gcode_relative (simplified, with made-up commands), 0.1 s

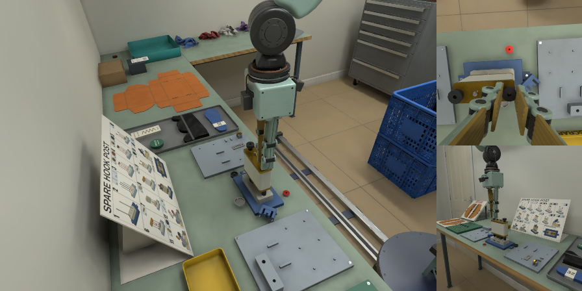R 721 -295 172, 0 0 -100, 19 98 0, 22. Base. Camera 998 182 647, -23 -76 -61, -93 35 -8

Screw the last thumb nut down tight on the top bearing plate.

G91 G1 X0.0 Y0.0 Z0.0 A0.0 B0.0 C-0.2 S32.3
